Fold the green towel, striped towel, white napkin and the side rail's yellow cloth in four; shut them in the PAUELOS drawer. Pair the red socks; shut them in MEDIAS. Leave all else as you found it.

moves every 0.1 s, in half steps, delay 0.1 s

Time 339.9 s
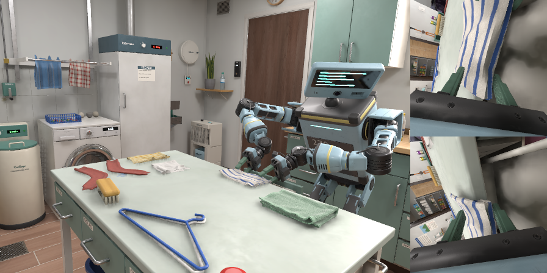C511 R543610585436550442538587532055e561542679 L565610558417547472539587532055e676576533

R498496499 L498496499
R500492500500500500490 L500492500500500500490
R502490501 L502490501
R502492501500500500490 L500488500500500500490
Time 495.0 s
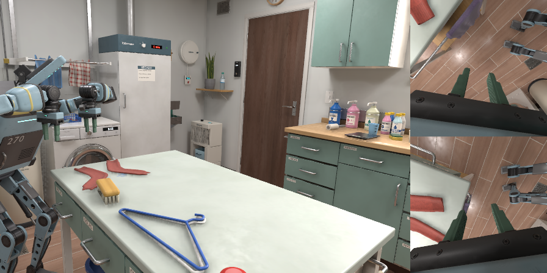C511 R323577587500600500404500529050e291537519 L348577644501600500404501529036e348531720

hold
hold
hold
hold
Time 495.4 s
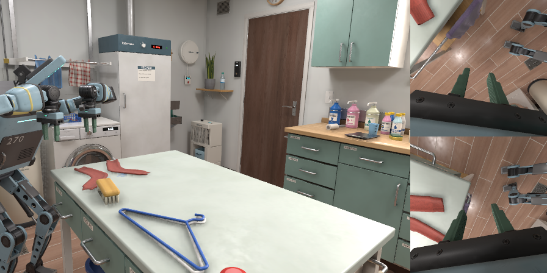C511 R323577586500600500404500529050e291537519 L348577644501600500404501529036e348531720

hold
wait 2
B500499501
B500497503
B501494505
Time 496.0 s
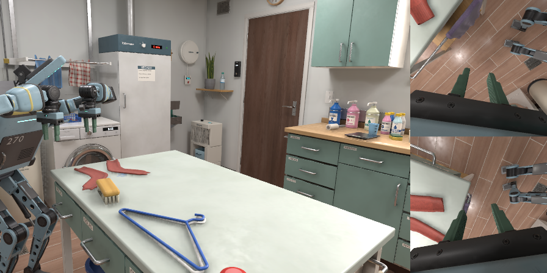C511 R324577586500600500404500528050e291537519 L347577644501600500404501529036e348531720

B501492506
B502490508
B502489510
B502487512
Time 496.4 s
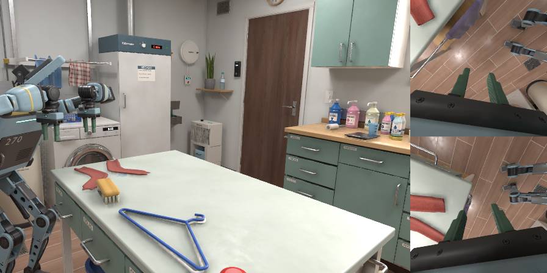C511 R324577584500600500403500526050e294537516 L347577643501600500404501526036e345531719

B502484513
B503482515
B503480516
B504478518
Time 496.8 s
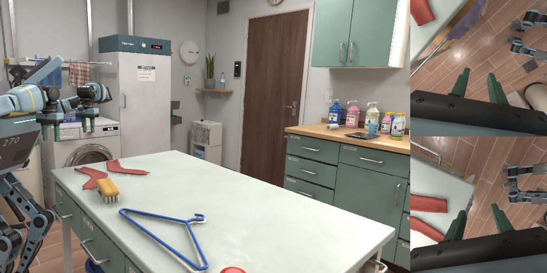C511 R326577581500600500403500523050e297537513 L346577640501600500403501523036e342531717

B504477520
B504475521
B504474522
B505472524
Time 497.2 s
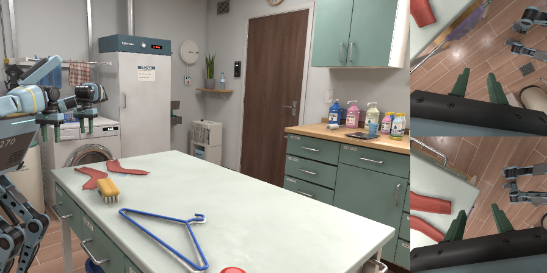C511 R328577576500600500401500516050e305537505 L345577636501600500401501516036e335531712

B505470525
B505468526
B505468527
B506467529
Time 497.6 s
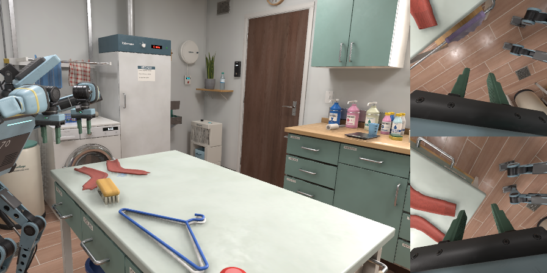C511 R331577570500600500400500509050e312537499 L344577632501600500400501509036e330531707

B506465530
B506464530
B506463531
B507462532
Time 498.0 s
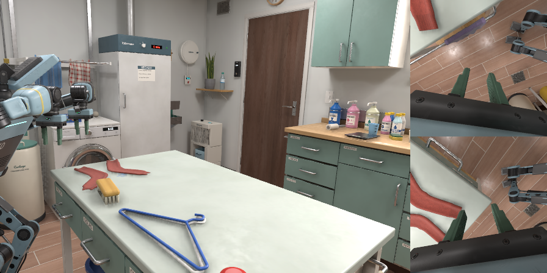C511 R337577563500600500400500499050e326537490 L342577625501600500400501499036e320531698

B507461533
B507461533
B507461533
B507460533
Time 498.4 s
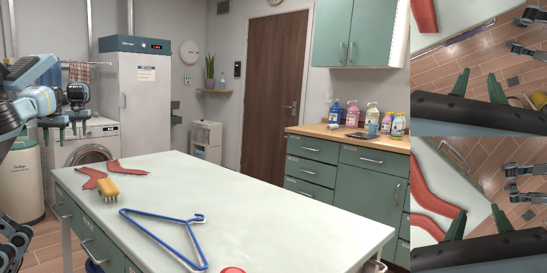C511 R343577557500600500401500489050e339537482 L342577619501600500401501489036e313531689

B507460534
B507460534
B507460534
B507459534
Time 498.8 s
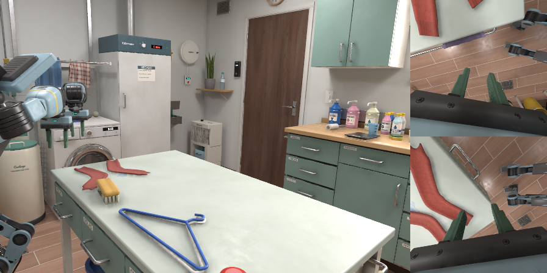C511 R349577551500600500402500480050e350537478 L342577613501600500402501480036e307531682

B507459535
B507460534
B507461533
B507461533
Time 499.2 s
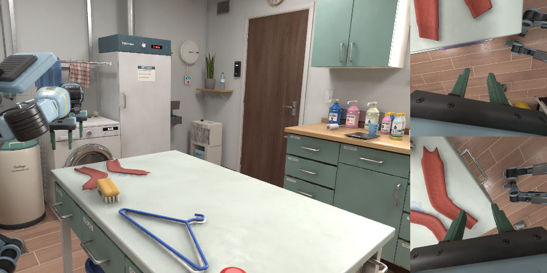C511 R356577546500600500405500470050e365537473 L343577607501600501405501470036e301531672

B507461533
B507462532
B506462532
B506464531
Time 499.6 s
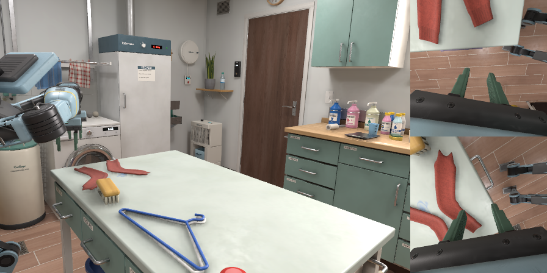C511 R364577541500600500409500459050e383537469 L345577600501600501409501460036e296531658

B506465529
B506466529
B505467528
B505468527
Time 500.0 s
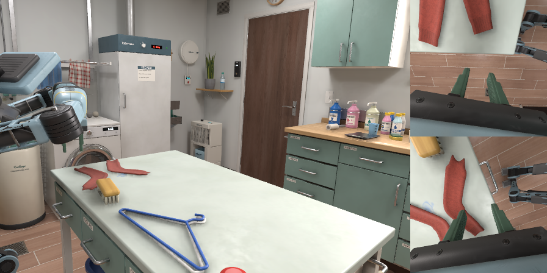C511 R371577538500600500413500452050e396537467 L347577595501600501412501452036e292531649

B505470525
B505471524
B505473523
B504475522
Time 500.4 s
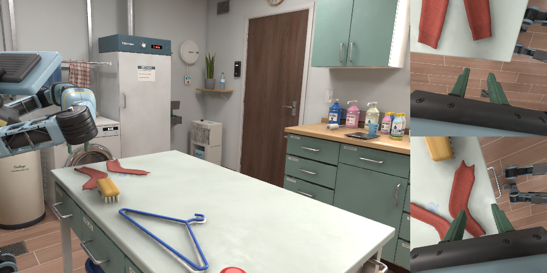C511 R377577535500600500416500445050e408537467 L349577591501600501416501445036e291531640

B504477520
B504478518
B503480517
B503481515
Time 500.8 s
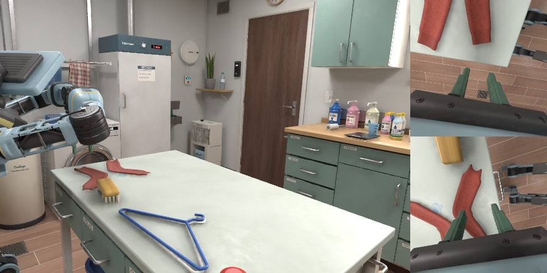C511 R382577534500600500419500441050e414537467 L350577588501600501419501441036e290531635

B502483514
B502486512
B502488511
B502490509
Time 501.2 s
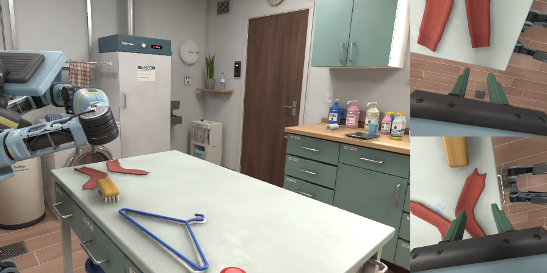C511 R385577533500600500422500438050e422537468 L351577585501600501422501438036e289531629

B501492507
B501494505
B500496503
hold
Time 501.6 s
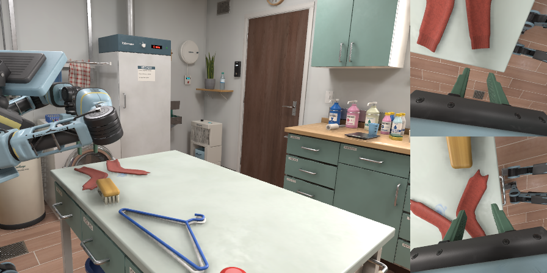C511 R387577533500600500423500436050e424537468 L352577585501600501423501436036e289531627

hold
hold
hold
hold
R509504509500500500486 L508502506
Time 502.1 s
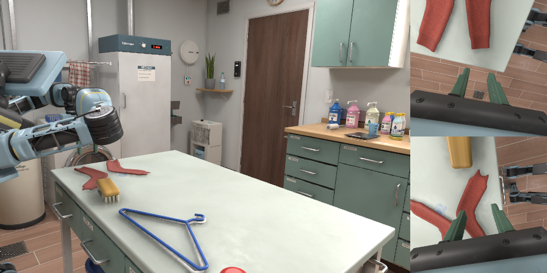C511 R386577533500600500423500436050e424537468 L352577585501600501423501436036e289531627

R521506521500498500500 L516506512500498500500
R536510532500496500500 L527512519500496500500
R545514541500496500500 L535514525500496500500
R548516544500496500500 L538514527500496500500
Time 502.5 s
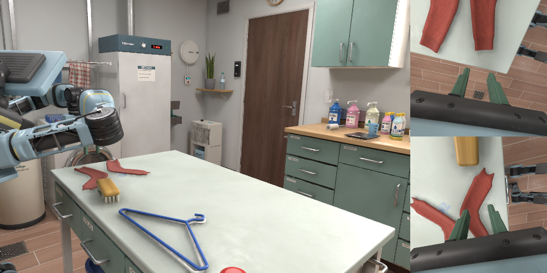C511 R391578537500600500424500435036e424538470 L355578587501600501424501435036e290533627

R548516544500496500500 L538514527500496500500
R546514543501496498500 L538514527500496500500
R548516544501496498500 L538514527500496500500
R548516544502496501500 L537514526500496500500e521506492
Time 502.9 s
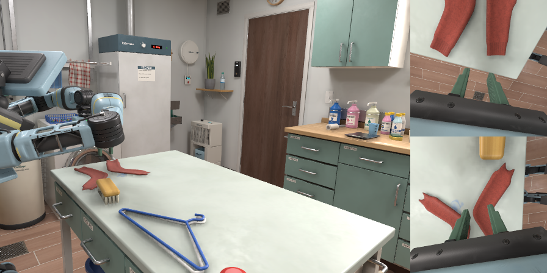C511 R402582547500600499426499433036e423542477 L365582594500600501426501433036e296536626

R548516544502496501500e494502523 L537516526500496500500e519502491
R547516541501494498500 L538516527501494498500
R546516543501494498500 L538516527501494498500
R546520543501494498500 L537518526500494500500
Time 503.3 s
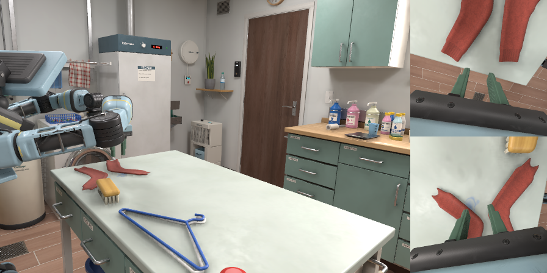C511 R412585555500600500428499430036e422542481 L372585599500600501428501430036e300536624

R546522543501494498500 L538520528500494500500
R545526541500494500500 L538526528500494500500
R542532537502494501500 L536532527500494500500
R541536534503496499500 L536536527
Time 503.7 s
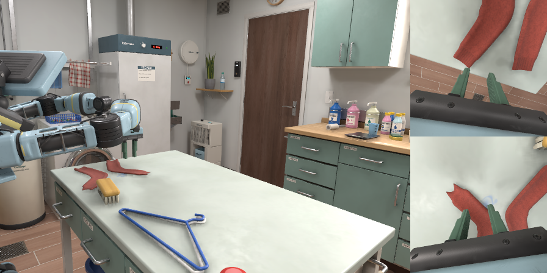C511 R422590565499600499432499427036e419545489 L380590605500600500432500427036e306540622

R540540532 L534542527
R529548524 L526548521e515518491
R517556516 L516554514
R509548509 L508548506
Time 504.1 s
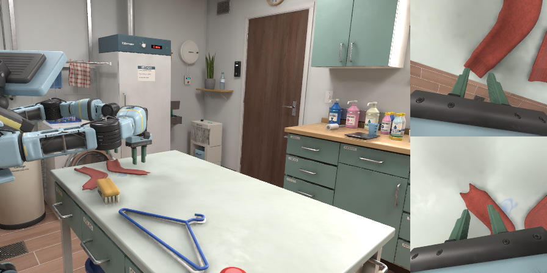C511 R430600572500600500433500426036e416551497 L387600611500600500433500426036e311546619

R503536503 L502538501
R500518500 L500518500
hold
hold
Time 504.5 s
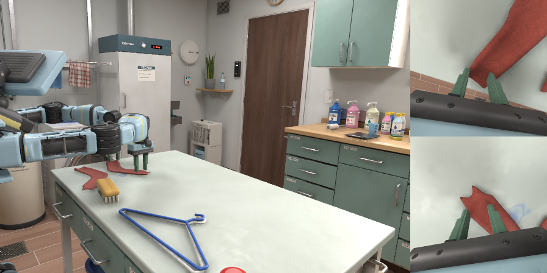C511 R431607572500600500433500426036e416554497 L388607611500600500433500426036e312549619

hold
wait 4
L500502500
R499504502 L500504500
R499506502 L500506500
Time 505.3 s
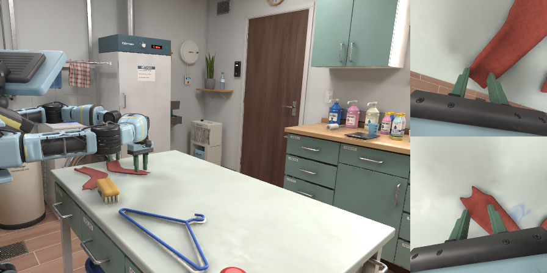C511 R431607572500600500433500426036e416554497 L388607611500600500433500426036e312549620

R498508499 L500506500
R501508498 L500508500
R500508500 L500508500
R500506500 L500506500
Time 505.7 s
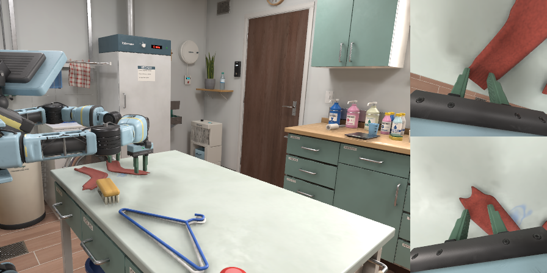C511 R431608572500600500433500426036e416554497 L388608611500600500433500426036e312549620

R500506500 L500506500
R500508500 L500508500
R500508500 L500508500
R500508500500500500494 L500508500500500500495
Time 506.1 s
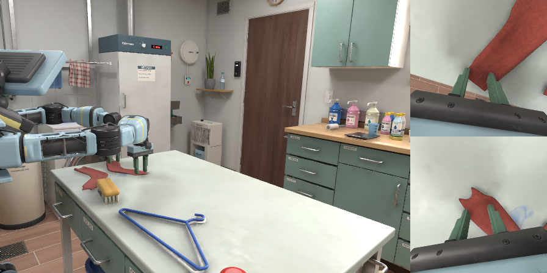C511 R431609572500600500433500426036e416555497 L388609611500600500433500426036e312550620

hold
hold
hold
R502508501500500500496 L502508501500500500495
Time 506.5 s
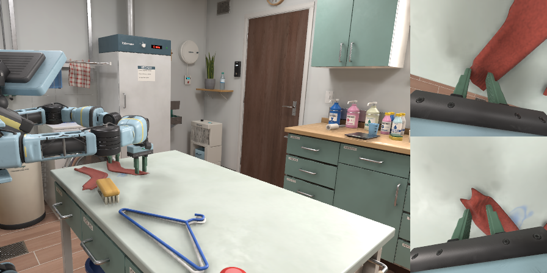C511 R430609572500600500433500426030e416555497 L388609611500600500433500426031e312550620

hold
hold
hold
R502508501500500500495 L501508503500500500496
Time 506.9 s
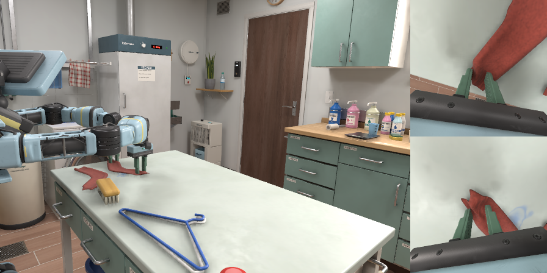C511 R430609572500600500433500426027e416555497 L388609611500600500433500426026e312550620

hold
hold
hold
R502508501500500500496 L499508502500500500495
hold
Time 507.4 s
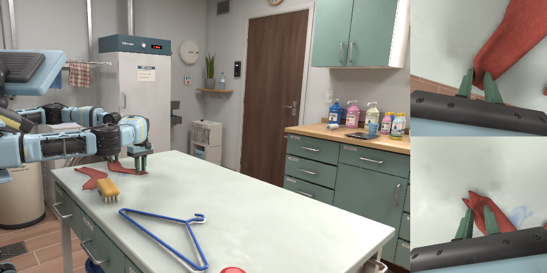C511 R430609572500600501433500426018e416555497 L388609611501600500433500426017e312550620

hold
hold
R502508501498500499491 L501508503499500502491
R502508501498500499491 L501508503499500502491
R500508500500500500495 L500508500502500501495
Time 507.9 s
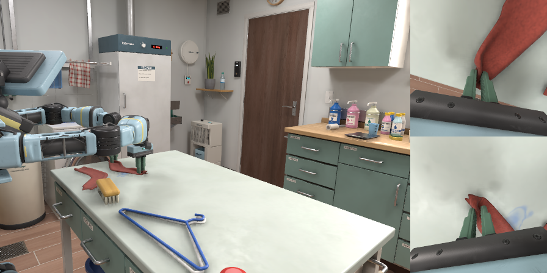C511 R430609572500600500433500426008e416555497 L388609611500600500433500426007e312550620

hold
hold
hold
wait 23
R502500501501500498500 L500498500500498500500
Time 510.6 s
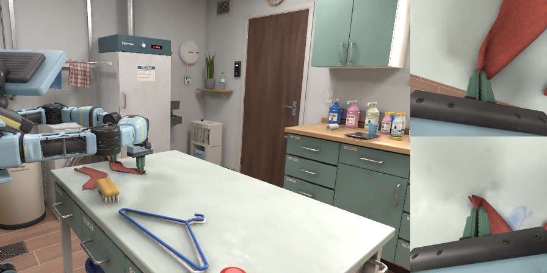C511 R430609572500600500433500426003e416555497 L388609611501600501433501426003e312550620

R502488501503500497500 L499488502501498498500
R500472500504500495500 L499472502504500495500
R498458499505502494500 L498458499505500494500
R496456498509504491500 L498454499509504491500
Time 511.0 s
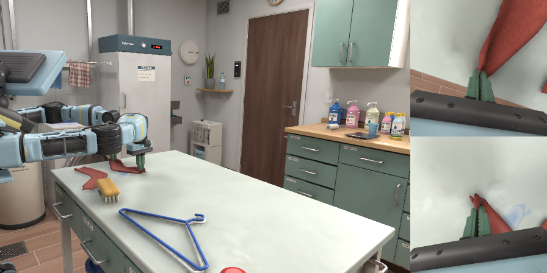C511 R431605572503600503433504426003e417553495 L388605611503600503433504426003e310549620

R495462496511506490500 L502462501511506490500
R494462493512508488500 L504462502512506488500
R493458490512508488500 L504458502512508488500
R491458487512508488500 L504456502512508488500
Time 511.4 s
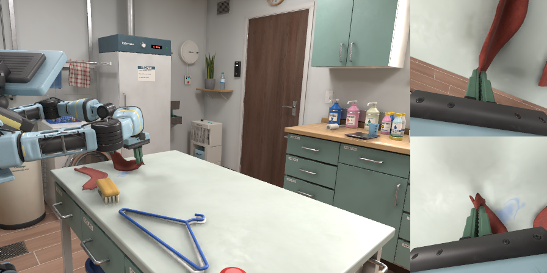C511 R429595571513598512430517431003e420548488 L388595611512599512430517430003e306543622

R488460488512508488500 L504460502512508488500e486472502
R490466489511510490500 L505466503512510488500
R492470490509512489500 L505470503509512489500
R491474491508512488500 L506474505508514488500
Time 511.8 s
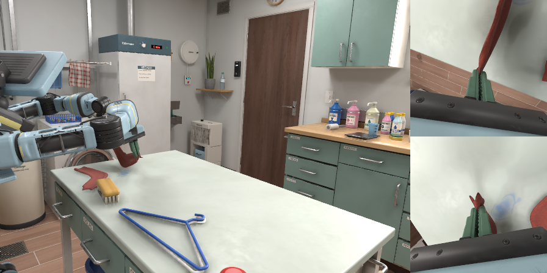C511 R427587568522596519427529438003e422544483 L389587612522596518427529437003e303538623

R491476491508514488500 L508476506508514488500
R489478491507514490500 L510478507508514488500
R487478490507514490500 L513478506508514488500
R487478490508514488500 L512478508508514488500
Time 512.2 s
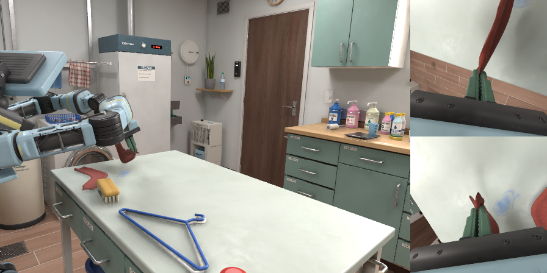C511 R424582566532592521424539448003e422541480 L391582613532592521424539447003e300537624

R485480489508514488500 L512478508509514491500
R489484491507512490500 L512484508506512492500
R493488492505508494500 L509488504505508494500
R495494496 L505494503
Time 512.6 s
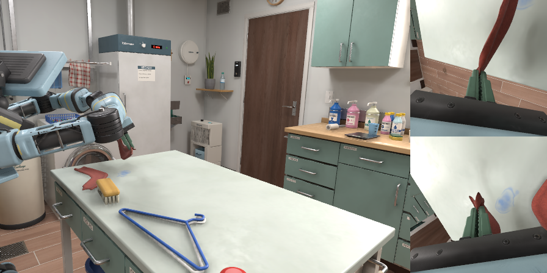C511 R422578564541588523423547456003e422538479 L393578615540589522423546455003e299536625

R498498499500502500500 L502498501501502498500
hold
hold
hold
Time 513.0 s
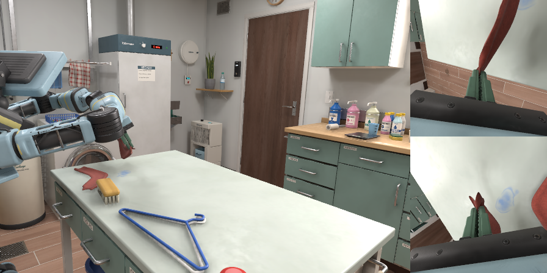C511 R422578564541589522423547457003e422538479 L394578615541589522423547456003e298537625

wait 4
B496498500
B485493500
L498498495 B471487500
B459482501
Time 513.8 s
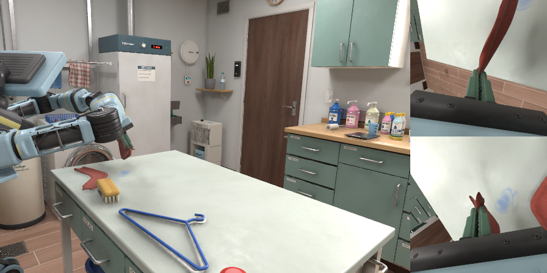C511 R420578561540589522422546457003e419538473 L392579612540589522423546456003e295537619

L495494491 B455480501
B459482501
B469486500
B484493500
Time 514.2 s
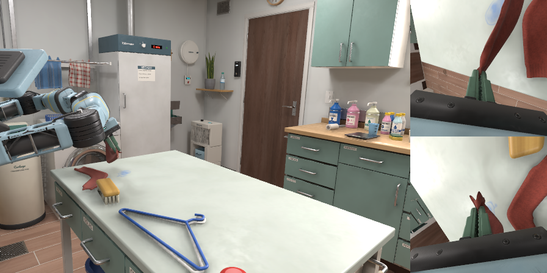C511 R411577542541588523423547457003e411538457 L382577592541588523423547456003e287537602

hold
hold
hold
hold
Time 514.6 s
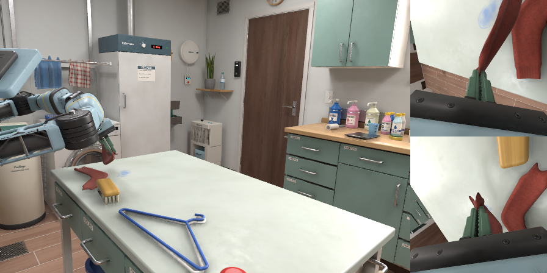C511 R410578541541589522423546457003e410538456 L381578591541589522423546456003e286537601

hold
hold
hold
hold
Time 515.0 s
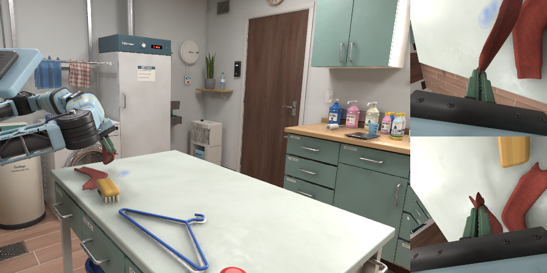C511 R410578540541589523423547457003e410538456 L381578591541589522423547456003e286537601

hold
hold
hold
hold
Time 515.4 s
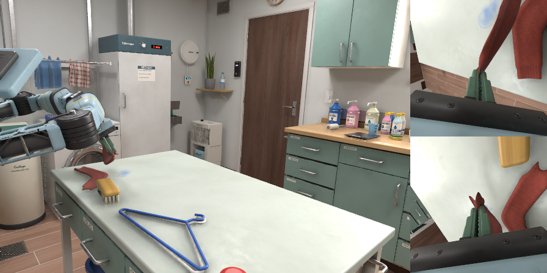C511 R410578540541589523423546457003e410538456 L381578591541589522423546456003e286537601

hold
hold
hold
hold
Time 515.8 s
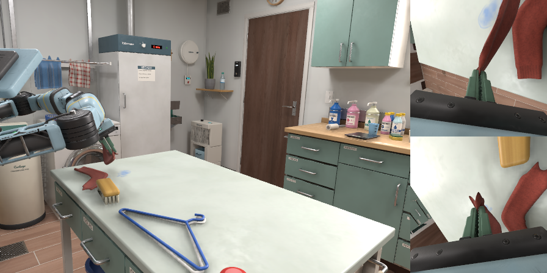C511 R410578540541589523423546457003e410538456 L381578591541589522423546456003e286537601

hold
hold
hold
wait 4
R501504498502500496500 L501502498502500496500
